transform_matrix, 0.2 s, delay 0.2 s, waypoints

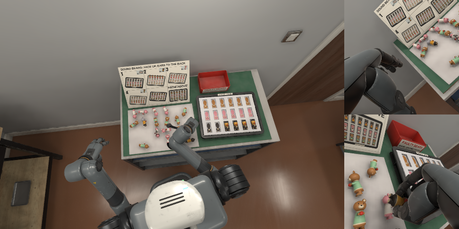R 406 -236 986, 1 1 -100, 49 -87 0, 7, tips 16 30 124, 25 62 125, 6 45 63, -13 42 57. L 419 249 1112, 0 -1 -100, -89 45 0, 96, tips 17 13 122, 29 -106 123, 6 -107 125, -18 -107 121. Base. Camera 129 -19 2093, 33 -13 -93, -39 -92 -1
right matrix: 0.869 0.494 0.011 0.406 0.494 -0.869 0.007 -0.236 0.013 0.000 -1.000 0.986; gripper: 0.007; thumb: 0.016 0.030 0.124; index: 0.025 0.062 0.125; middle: 0.006 0.045 0.063; ring: -0.013 0.042 0.057
left matrix: -0.446 -0.895 -0.001 0.419 -0.895 0.446 -0.006 0.249 0.006 -0.002 -1.000 1.112; gripper: 0.096; thumb: 0.017 0.013 0.122; index: 0.029 -0.106 0.123; middle: 0.006 -0.107 0.125; ring: -0.018 -0.107 0.121
base: 0.000 0.000 0.000

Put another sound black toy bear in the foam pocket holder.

right matrix: 0.965 0.261 0.005 0.397 0.261 -0.965 0.008 -0.266 0.007 -0.006 -1.000 0.986; gripper: 0.000; thumb: 0.019 0.041 0.121; index: 0.024 0.052 0.121; ring: -0.013 0.041 0.058
left matrix: -0.433 -0.902 0.002 0.420 -0.902 0.433 -0.002 0.249 0.001 -0.002 -1.000 1.112
